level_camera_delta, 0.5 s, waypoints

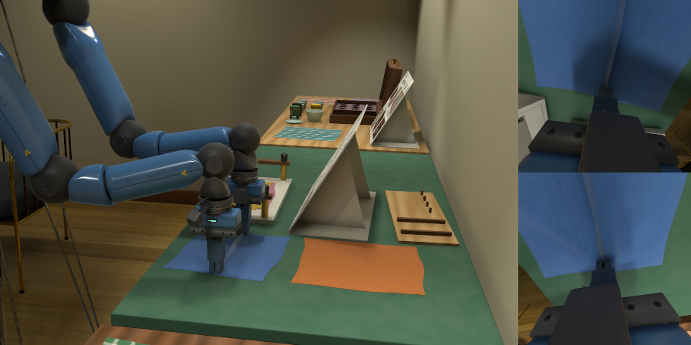R -80 523 1206, 1 100 0, 98 -1 -22, 2. L -29 525 1434, 0 100 0, -98 0 22, 2. Base. Camera 1338, 0 26 97, 100 -2 0

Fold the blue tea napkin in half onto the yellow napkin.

R498493499500499502498 L499491500500500500499 B500500500
